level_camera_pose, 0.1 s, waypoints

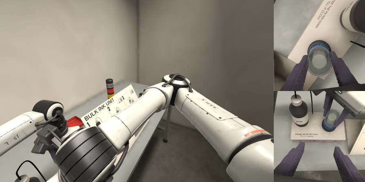R -173 371 184, -42 86 30, 59 0 81, 70. L -269 475 302, 0 100 0, -97 0 -25, 52. Base. Camera 592, 0 44 90, 100 0 0
R457593296458586530559500581070 L433619325500600500403500475052 B500500500

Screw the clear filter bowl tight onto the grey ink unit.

L433619326500600500403500475042
